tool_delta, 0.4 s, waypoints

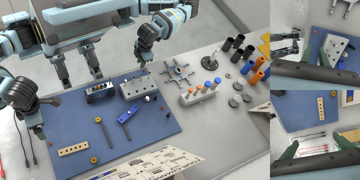R -252 823 351, 1 100 0, 41 0 -91, 110. L 138 959 754, -1 100 0, 42 0 -91, 25. Base. Camera 1066, 10 85 52, 99 -11 0

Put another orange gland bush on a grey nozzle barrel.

R500500500 L536492557500502501500 B500500500
